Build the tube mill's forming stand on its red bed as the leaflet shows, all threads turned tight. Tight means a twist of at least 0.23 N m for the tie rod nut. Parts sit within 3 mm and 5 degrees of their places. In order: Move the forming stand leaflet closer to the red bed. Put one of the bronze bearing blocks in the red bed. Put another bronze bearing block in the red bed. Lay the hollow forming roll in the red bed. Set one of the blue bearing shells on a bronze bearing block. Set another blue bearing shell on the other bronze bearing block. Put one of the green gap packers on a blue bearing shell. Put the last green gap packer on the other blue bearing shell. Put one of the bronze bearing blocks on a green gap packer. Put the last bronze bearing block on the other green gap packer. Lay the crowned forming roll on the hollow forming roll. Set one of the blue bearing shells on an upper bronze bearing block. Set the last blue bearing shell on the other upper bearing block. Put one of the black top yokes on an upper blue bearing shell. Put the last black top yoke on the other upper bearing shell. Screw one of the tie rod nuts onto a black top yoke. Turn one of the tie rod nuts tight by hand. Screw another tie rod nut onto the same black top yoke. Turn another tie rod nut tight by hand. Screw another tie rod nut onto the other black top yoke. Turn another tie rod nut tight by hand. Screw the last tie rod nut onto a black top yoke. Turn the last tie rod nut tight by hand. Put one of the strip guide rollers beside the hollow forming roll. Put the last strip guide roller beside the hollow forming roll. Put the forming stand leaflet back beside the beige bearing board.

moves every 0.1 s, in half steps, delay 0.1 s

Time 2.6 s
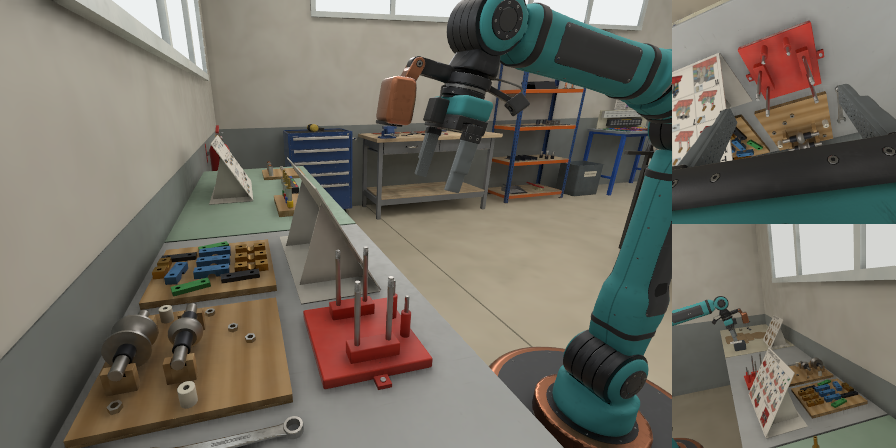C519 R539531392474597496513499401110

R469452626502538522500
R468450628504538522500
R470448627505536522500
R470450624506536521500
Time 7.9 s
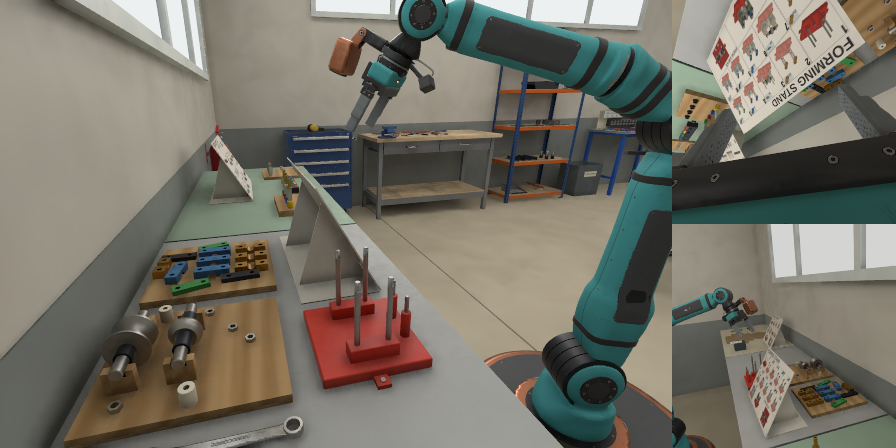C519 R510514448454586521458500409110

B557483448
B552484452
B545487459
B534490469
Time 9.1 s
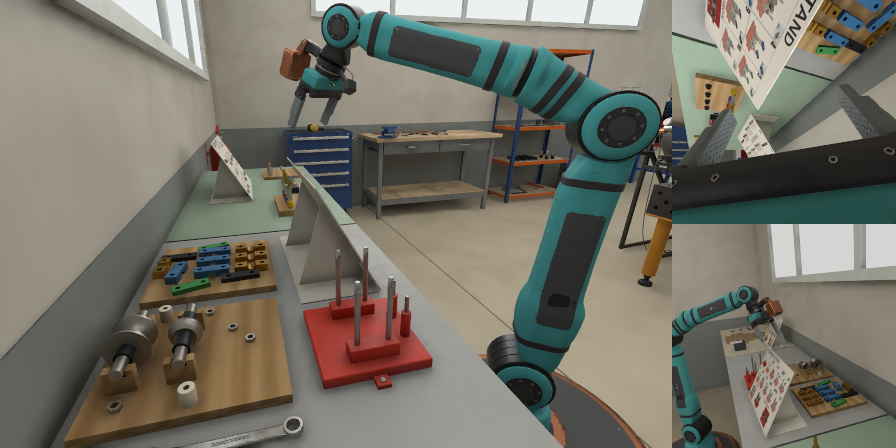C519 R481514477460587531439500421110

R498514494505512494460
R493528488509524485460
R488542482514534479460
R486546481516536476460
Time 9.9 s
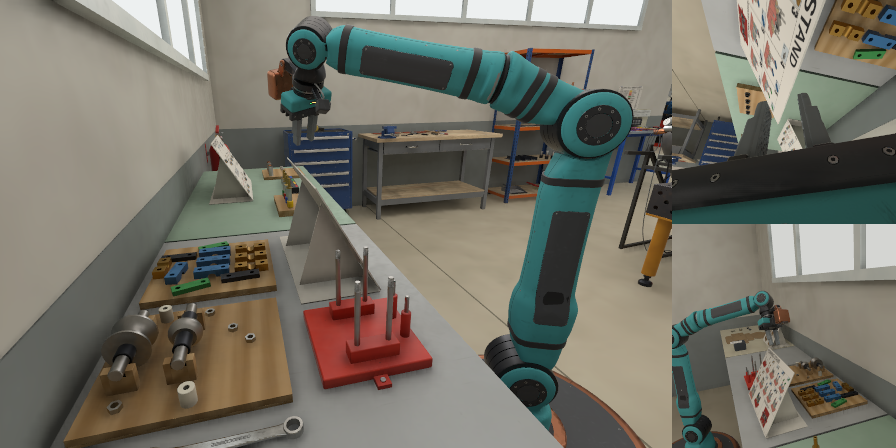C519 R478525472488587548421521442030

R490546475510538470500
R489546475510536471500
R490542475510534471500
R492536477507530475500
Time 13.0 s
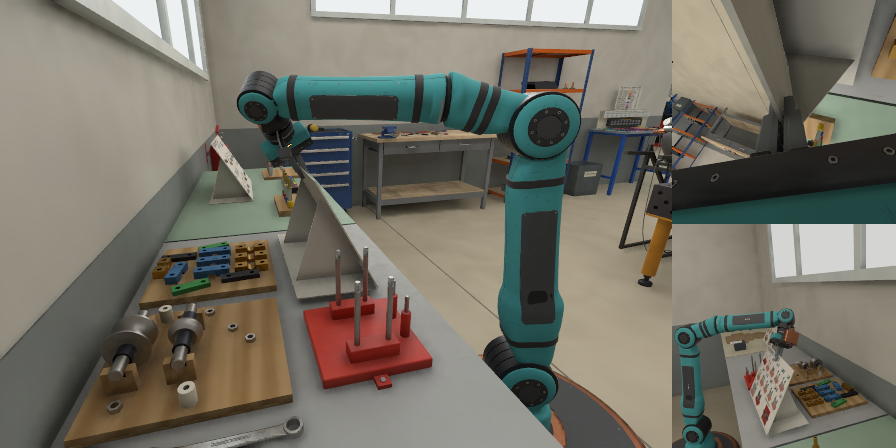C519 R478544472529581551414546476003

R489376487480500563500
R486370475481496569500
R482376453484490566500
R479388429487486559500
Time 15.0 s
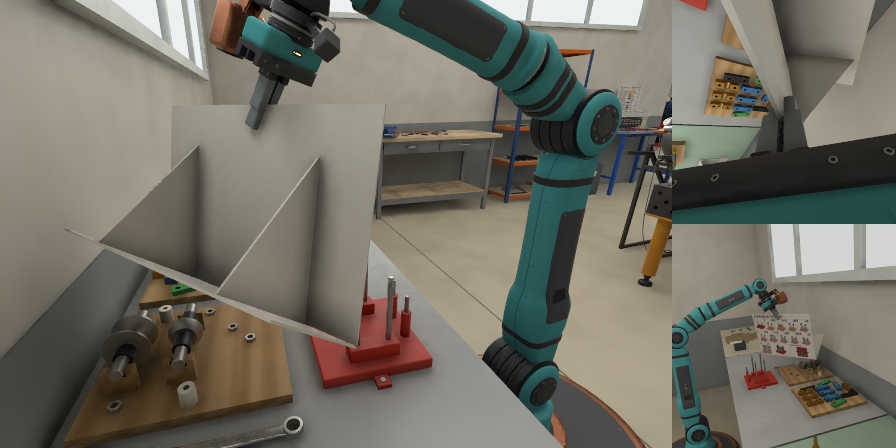C519 R470509379454589507448480417003

R545498369498468501500
R552498371498468501500
R558496374498468501500
R562498376497466499500
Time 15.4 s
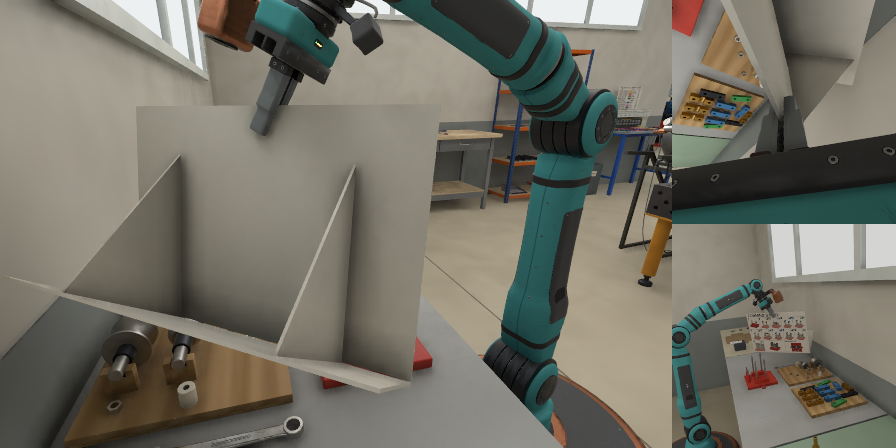C519 R478509356454589498465480408003

R568498379497466499500
R572498383498468501500
R578498387498470500500
R581498389498470500500
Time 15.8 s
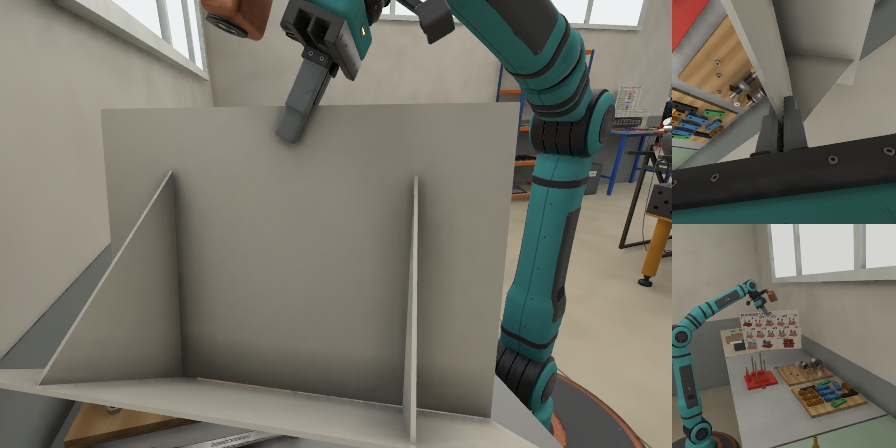C519 R490509335455589489484480403003

R586498391498468500500
R586498393498468500500
R589500394500470500500
R589508396504470500500
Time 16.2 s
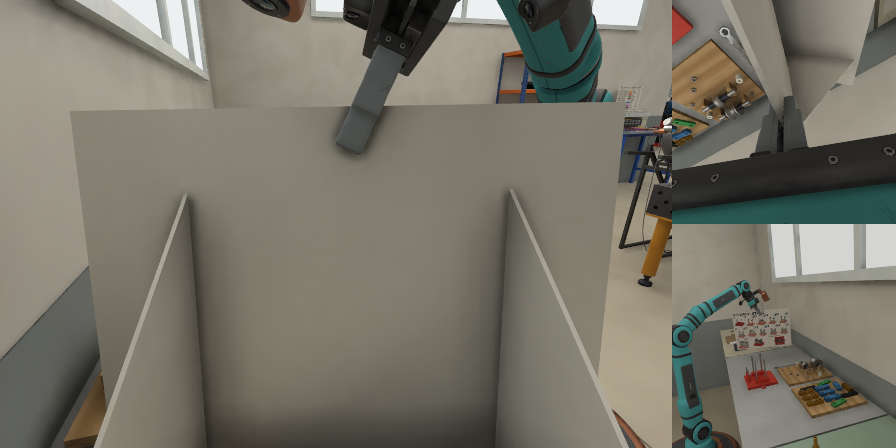C519 R504509316458589481503480402003

R583528404514472499500
R576550417528474501500
R561580438544480504500
R546602459557484508500
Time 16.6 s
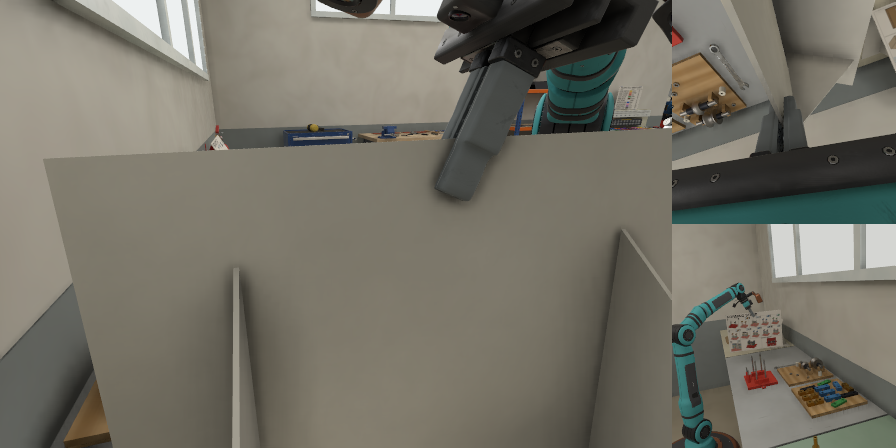C519 R518515299461591485519492402003

R526616483565490512500
R512618501566494515500
R504610509560496517500
R501594513547498516500
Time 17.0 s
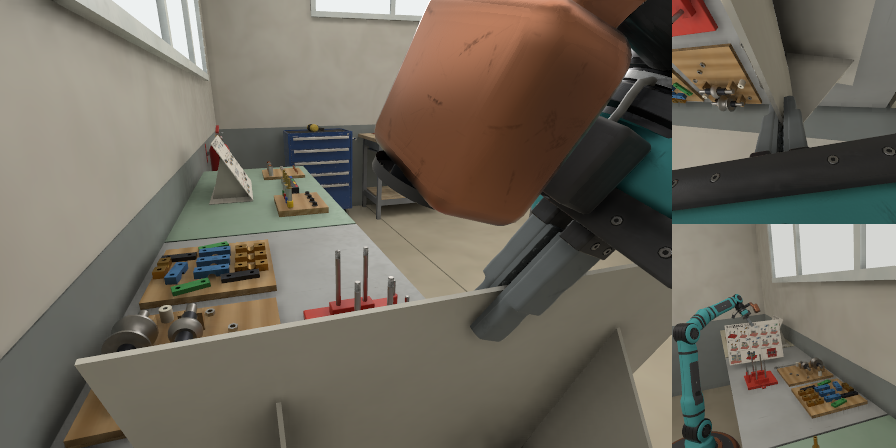C519 R522536296453586519524533409003

R501566511529500509500
R502540507514500504500
R501518504
R501506502
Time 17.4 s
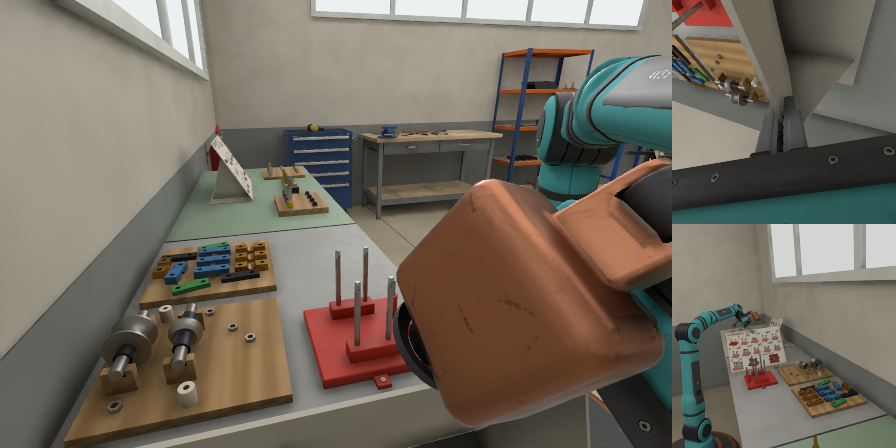C519 R522548297448579533522550416003

hold
hold
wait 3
R500496506
hold
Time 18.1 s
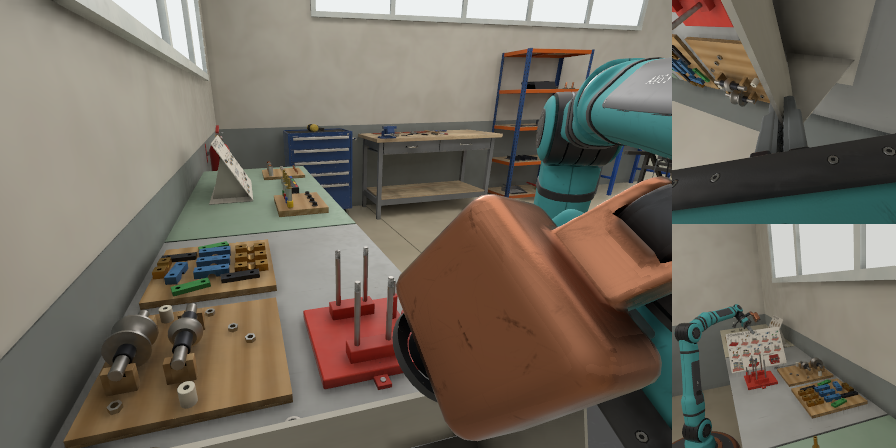C519 R522548297448579533522550416003

hold
hold
hold
R501498502500500500535
hold
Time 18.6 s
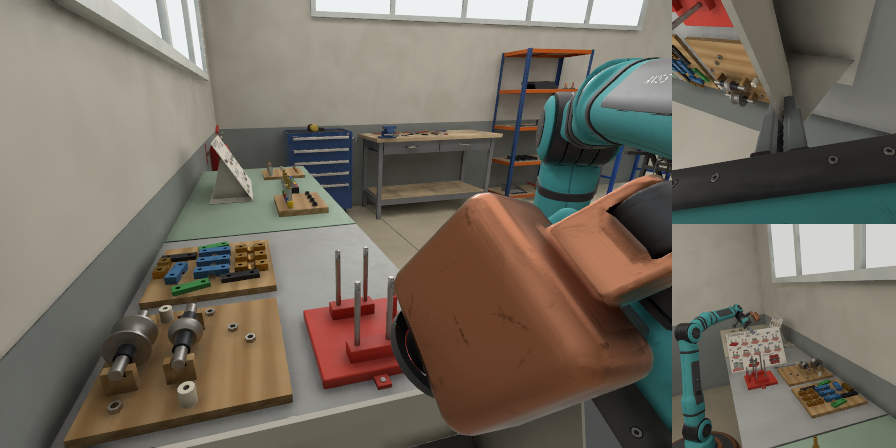C519 R522548298448579533522550416003

hold
hold
hold
hold
R509486498
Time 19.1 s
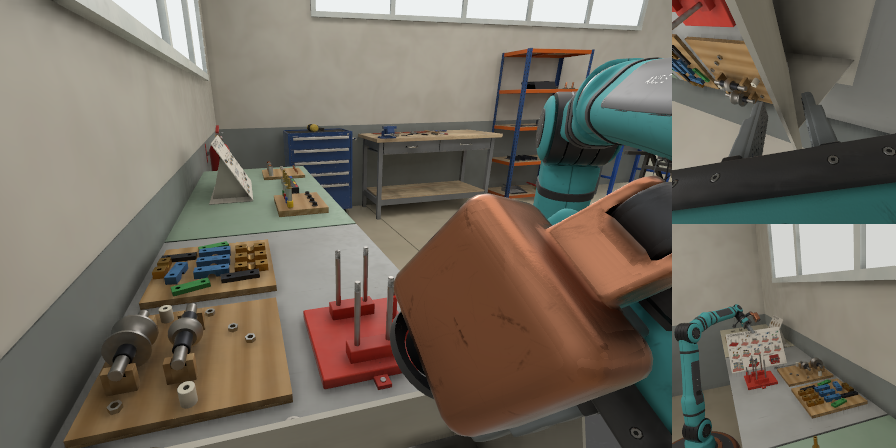C519 R522549298448579533522550416038

R521470491
R531452485
R534442482
R525442492500504500500
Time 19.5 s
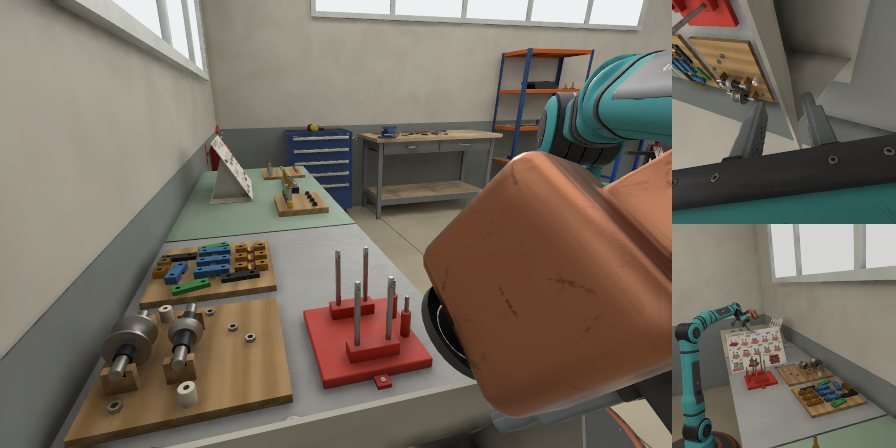C519 R525543295448579533522550416038

R510450509501508498500
R497464528499514496500
R488480540499518494500
R481496559498530491500
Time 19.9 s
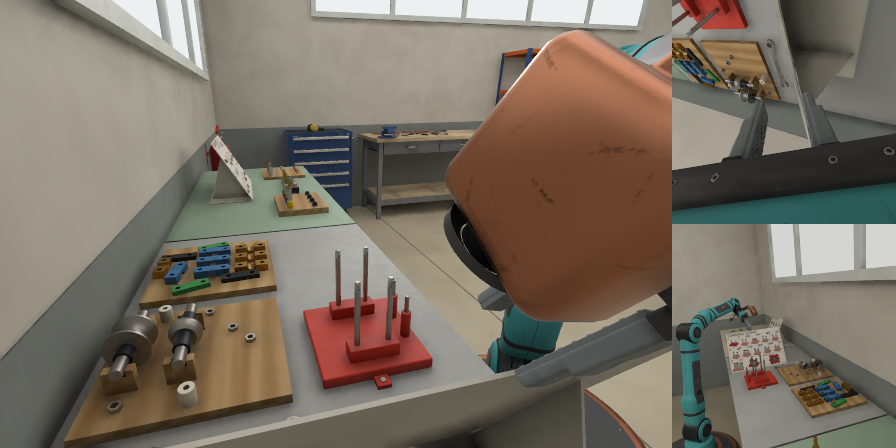C519 R527536297451580536518549415038

R471508582496542489500
R463518605494554487500
R460526619491562485500
R459532623490566484500
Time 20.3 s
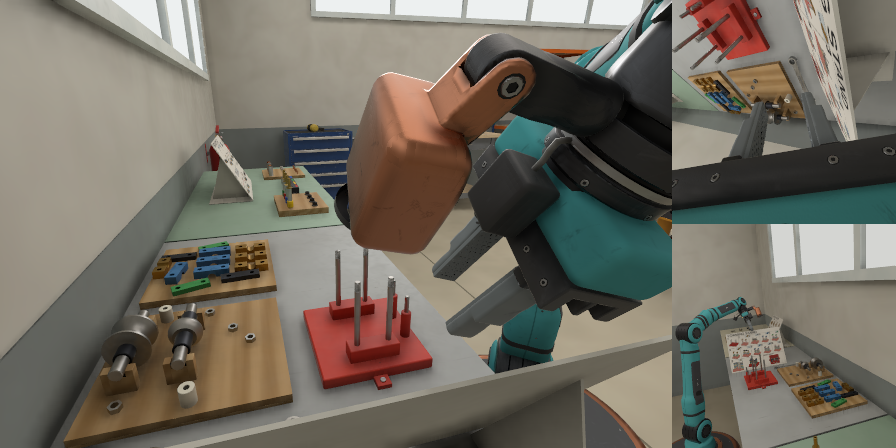C519 R521538312467584544498546411038

R458536621489568485500
R456538620488568486500
R455540618484568487500
R456542617484568491500
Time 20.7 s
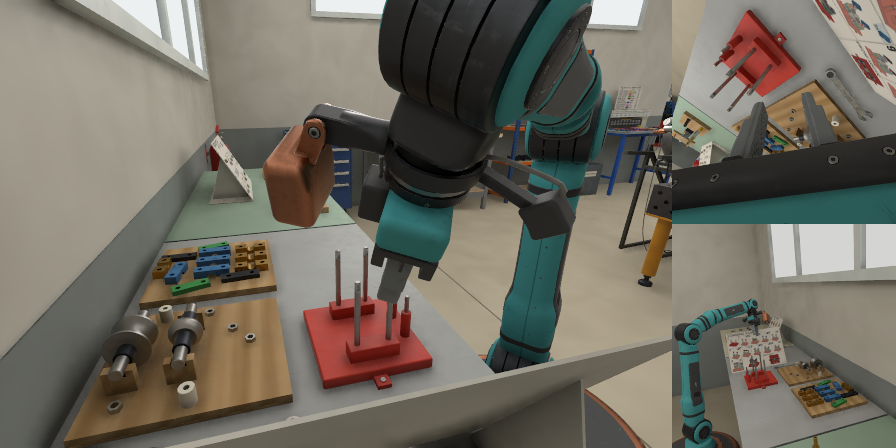C519 R513545333495589545466541415038

R456542615483568492500
R455542614483568494500
R453540613482568496500
R451542612480568499500
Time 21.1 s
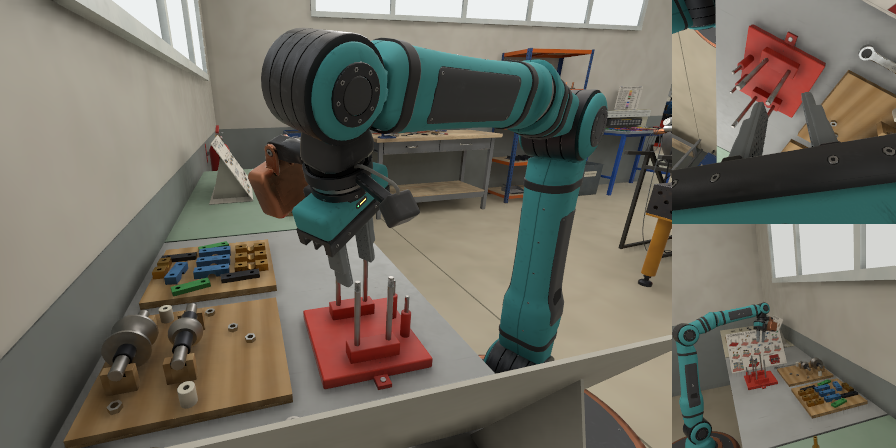C519 R505553353517593533435535433038

R448542611480568501500
R447542611482568504500
R447540611482568505500
R446540609483570507500
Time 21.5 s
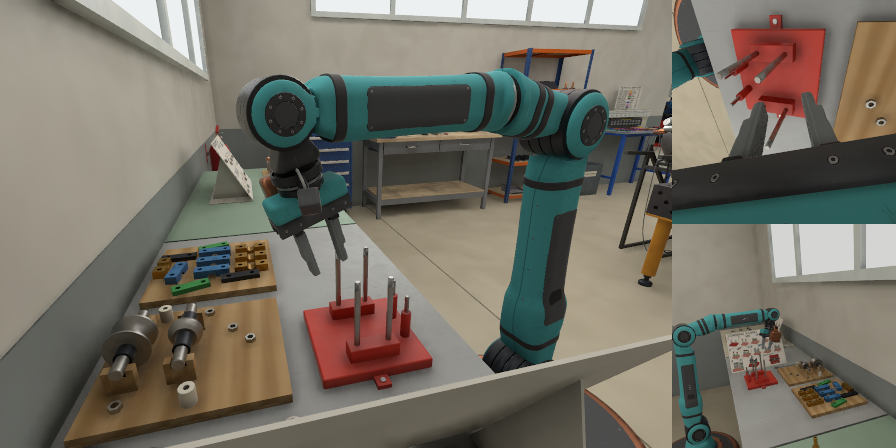C519 R495561372526596511412529462038

R444540609484570509500
R442542611485570510500
R441542610486570514500
R441540611487570515500
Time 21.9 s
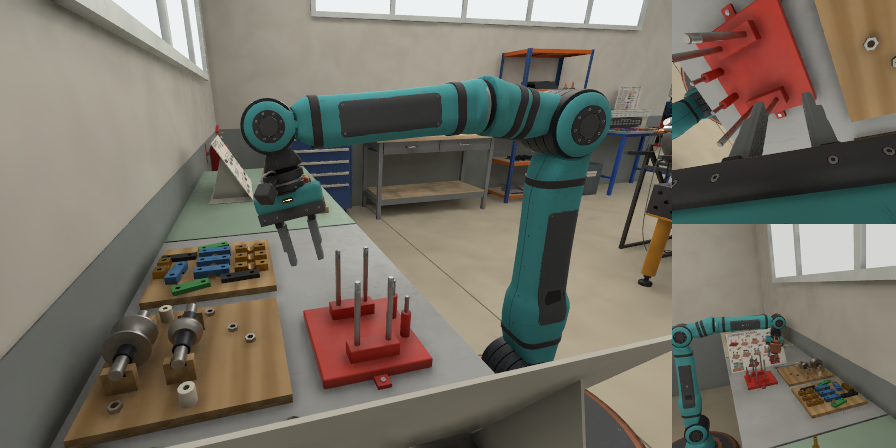C519 R485568392522597490403522500038

R438540612489572517500
R437540613491572518500
R436542615493572519500
R436540616495572519500
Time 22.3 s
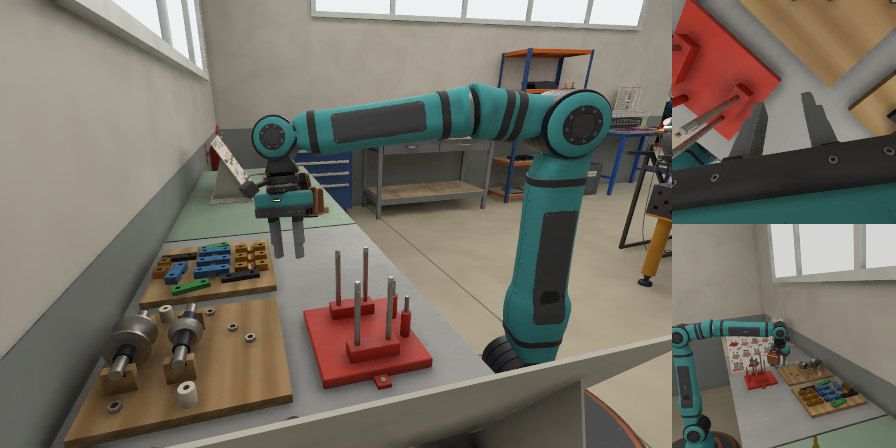C519 R474576412505597476410515541038

R435540618497572520500
R435540619499572520500
R438540618501572520500
R439540613503570520500
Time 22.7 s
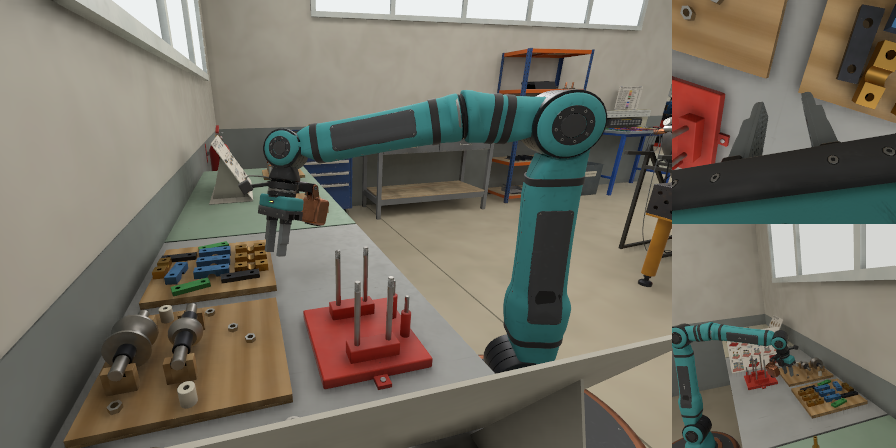C519 R462583433484596476435508576038

R444540608506566519500
R454542589506554517500
R468542564506540511500
R482532536504524508500
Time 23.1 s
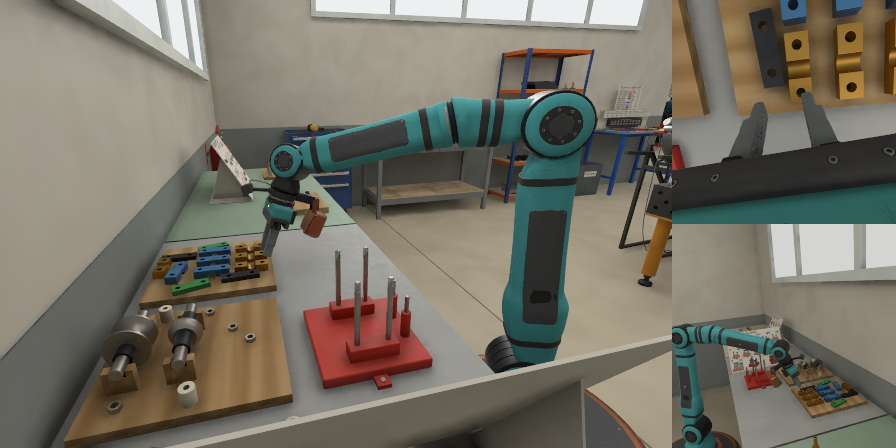C519 R453591451467593487468502595038

R493518515
hold
hold
hold
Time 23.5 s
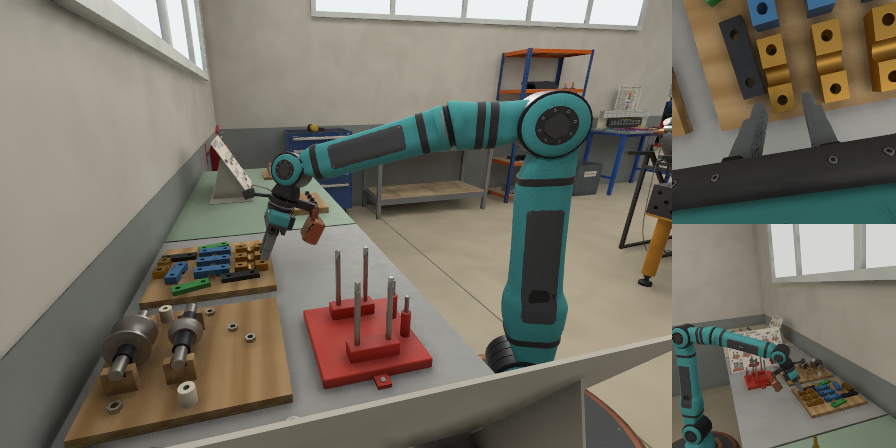C519 R451595454464593490475501597038

hold
hold
R501498496
hold
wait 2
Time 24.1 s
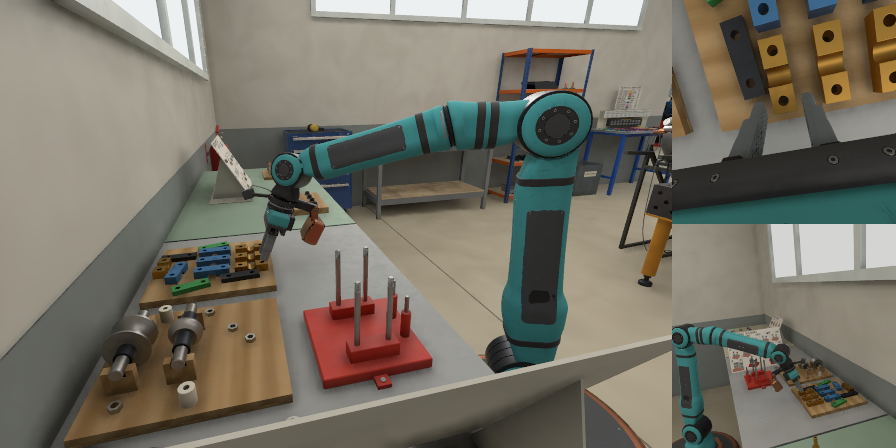C519 R451595454464593490475500597038

R501514496
R501532496
R501540496
R502534499
R502518499
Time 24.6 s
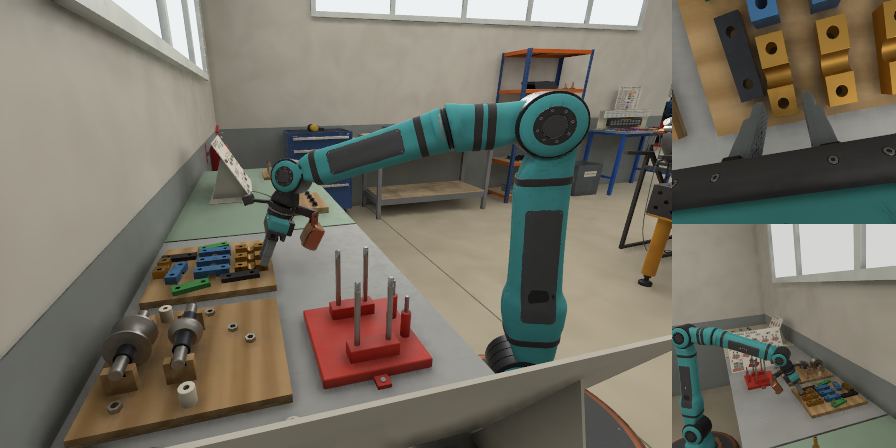C519 R451599454464593490475500597038

hold
hold
hold
R502496499500500500462
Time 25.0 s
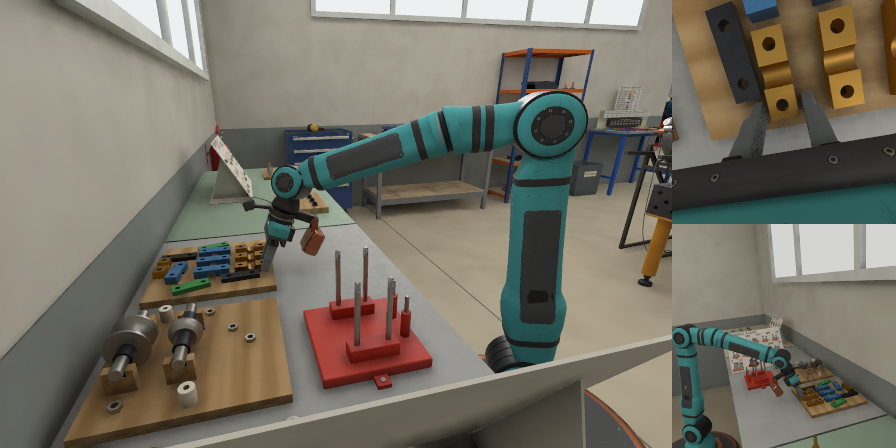C519 R451602454464593490475500597038

hold
hold
hold
R502494499
R502476499
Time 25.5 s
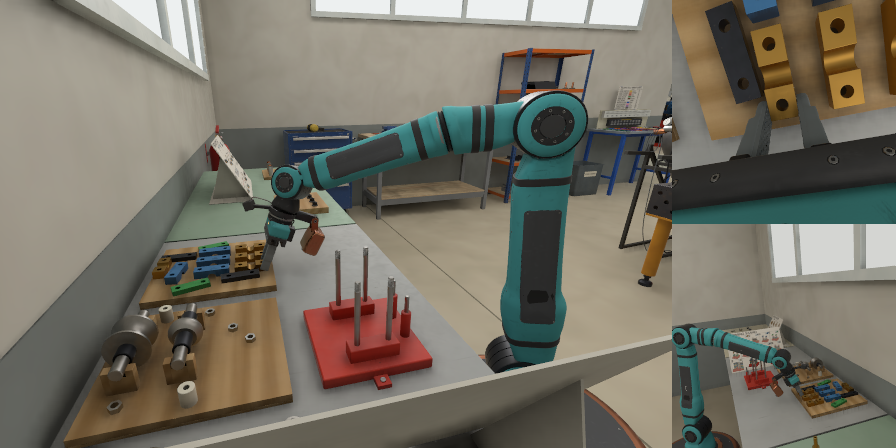C519 R451602454464593490475500597028

R503454495502494500500
R515434475502476500500
R529426452499454502500
R543430428499432502500
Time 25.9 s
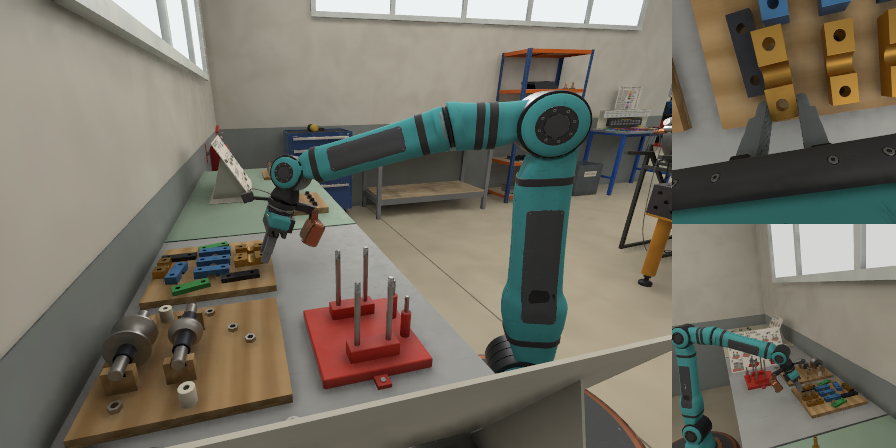C519 R452595451465593488467500594028

R551434415499416502500
R556442407499410502500
R559446407497408500500
R561448408497408500500
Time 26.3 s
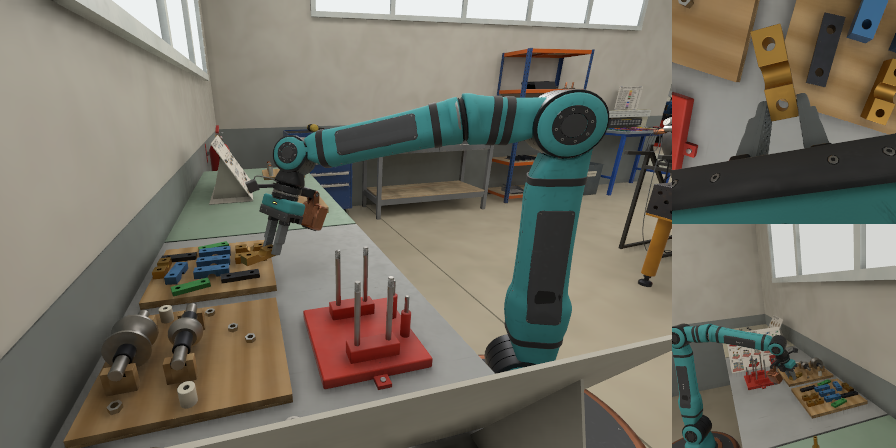C519 R461584437475593473426499567028

R561448409498406501500
R561450410498406501500
R561450409498406501500
R561452412498406499500
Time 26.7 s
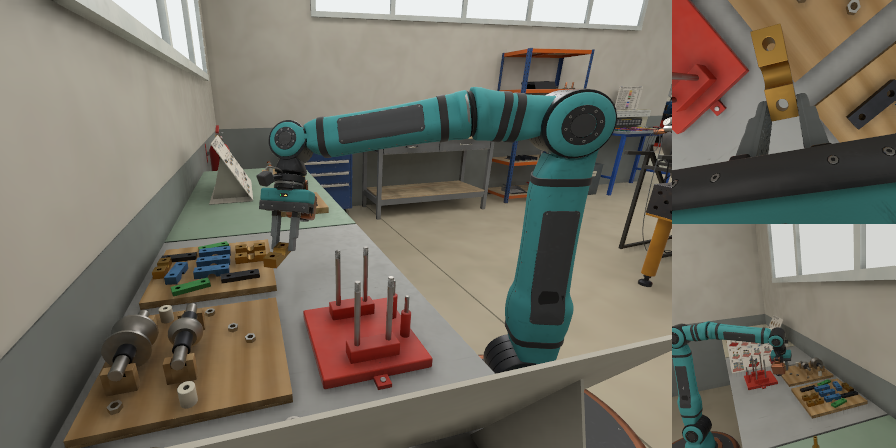C519 R471576421494593464401499516028

R563454412498406498500
R561456413498408498500
R562458415498408500500
R562460416498408499500
